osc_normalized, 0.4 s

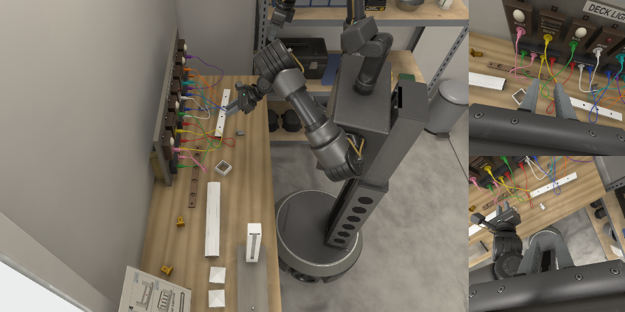R 394 -151 1349, 21 0 -98, 0 -100 0, 26. L 515 25 1092, 70 20 -68, 27 -96 0, 26. Base. Camera 226 937 2101, 16 -56 -81, -96 -28 0

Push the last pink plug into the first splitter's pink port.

[0.000, 0.000, 0.000, 0.000, 0.000, 0.000, 0.53, -0.048, -0.049, 0.069, 0.005, -0.020, -0.001, 0.53, 0.000, 0.000, 0.000]
